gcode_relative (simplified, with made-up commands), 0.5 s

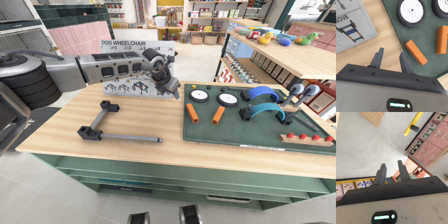R 204 -841 215, -6 -66 -75, 63 -61 49, 32. L 571 -87 94, 33 -38 -87, -76 -65 0, 44. Base. Head -7 43. Camera 122 -10 409, 72 -9 -69, -12 -99 0

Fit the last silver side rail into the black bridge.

T1 G91 G1 X2.5 Y0.7 Z-0.4
T2 G91 G1 X0.9 Y1.2 Z0.2
M100 (base) 0.0 0.0 11.7
